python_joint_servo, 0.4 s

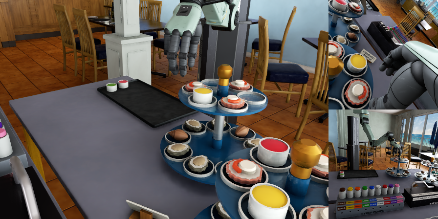R joints 32 36 86 0 -84 0, 690 -357 299, 1 -1 -100, 85 -53 1, 66, tips 19 13 149, 31 98 150, 8 99 150, -13 49 79. Torso joints 789. Base. Camera 1436 -491 517, -90 9 -43, 10 100 1
arm.servo_j([0.557, 0.634, 1.494, -0.001, -1.470, 0.003])
arm.gripper.move(0.066)
arm.move_thumb(0.019, 0.013, 0.149)
arm.move_index(0.031, 0.098, 0.150)
arm.move_middle(0.008, 0.099, 0.150)
arm.move_ring(-0.013, 0.049, 0.079)
torso.move(0.789)
base.move(0.000, 0.000, 0.000)

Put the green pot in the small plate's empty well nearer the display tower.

arm.servo_j([0.680, 0.509, 1.692, -0.014, -1.549, 0.013])
arm.move_ring(-0.013, 0.049, 0.078)
